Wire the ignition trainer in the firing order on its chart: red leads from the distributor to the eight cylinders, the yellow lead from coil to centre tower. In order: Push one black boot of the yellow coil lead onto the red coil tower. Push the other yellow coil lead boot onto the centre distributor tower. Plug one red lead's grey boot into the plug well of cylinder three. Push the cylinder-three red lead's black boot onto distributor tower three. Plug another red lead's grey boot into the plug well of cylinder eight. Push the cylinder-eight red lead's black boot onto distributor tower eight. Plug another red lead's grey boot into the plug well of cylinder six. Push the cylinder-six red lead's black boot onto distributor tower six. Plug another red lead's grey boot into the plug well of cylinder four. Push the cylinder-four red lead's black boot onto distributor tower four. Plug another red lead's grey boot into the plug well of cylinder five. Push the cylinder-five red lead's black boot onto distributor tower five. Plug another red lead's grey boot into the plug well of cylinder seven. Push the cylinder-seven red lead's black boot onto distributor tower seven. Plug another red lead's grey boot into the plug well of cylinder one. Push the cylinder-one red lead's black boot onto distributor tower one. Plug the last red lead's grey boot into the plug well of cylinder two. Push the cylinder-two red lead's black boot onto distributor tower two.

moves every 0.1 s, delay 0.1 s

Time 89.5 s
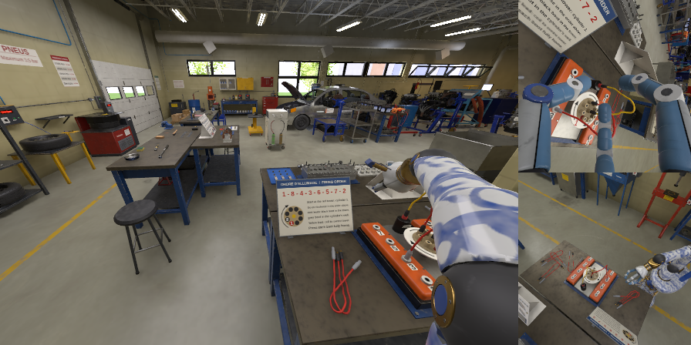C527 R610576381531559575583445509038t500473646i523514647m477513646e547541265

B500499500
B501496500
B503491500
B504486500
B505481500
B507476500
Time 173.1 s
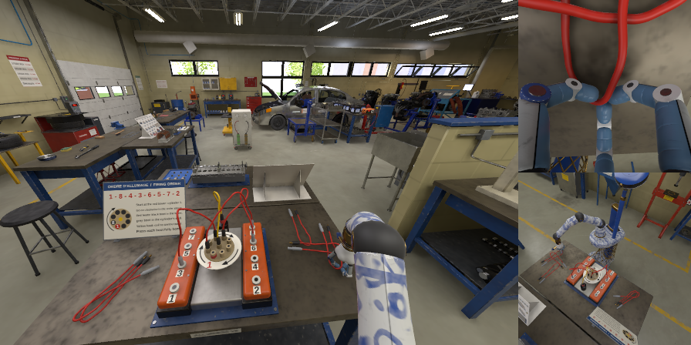C527 R590684373500600500586500449008t500484632i510506631m492504630e560576315

R500472503t500503499m503499499
R499464505
R499459506t500503499m503498499
R500455506i497499498m504498499
R501454507
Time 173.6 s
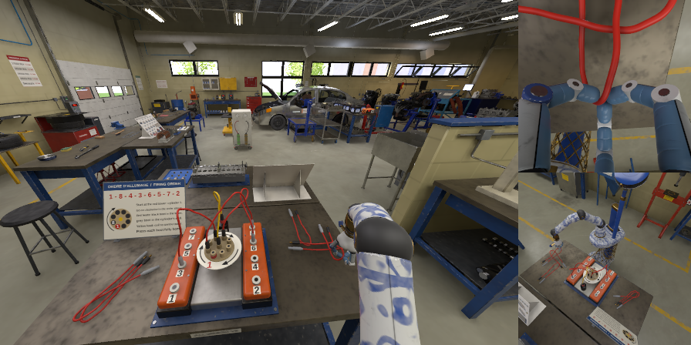C527 R590664376500600500586500449007t500485632i509505632m493504631e558569309

R501455507500500500500
R500456507501500500500i497498498
R500456509504500499500t500503498
R500456512508500498500
R500457514511500497500
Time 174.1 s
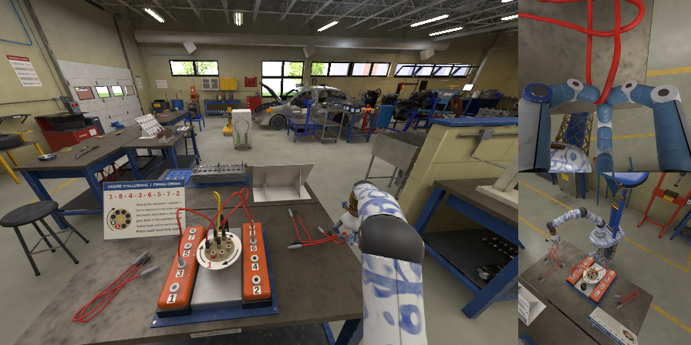C527 R591641381502600506586501449006t500485632i509505632m493504631e556563304

R500458514512500496500
R500458515513500495500
R500457516514500495500t500504498
R500458515514500496500
R500458516514500496500
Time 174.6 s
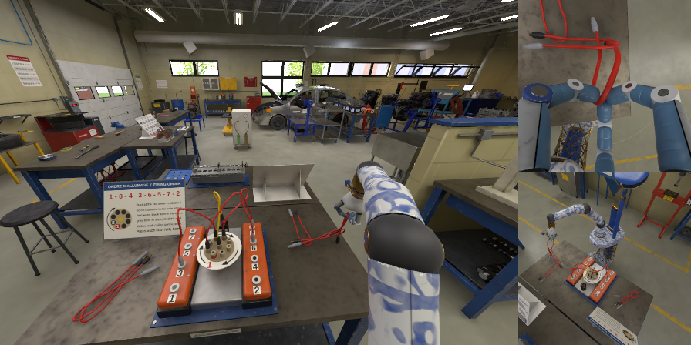C527 R591619389509595529586507450006t500485632i509505632m493504631e553556296

R500458516514500495500i497498497
R500458515514500495500
R500458515514500496500
R500460515513500496500m503497499
R500475509508500497500
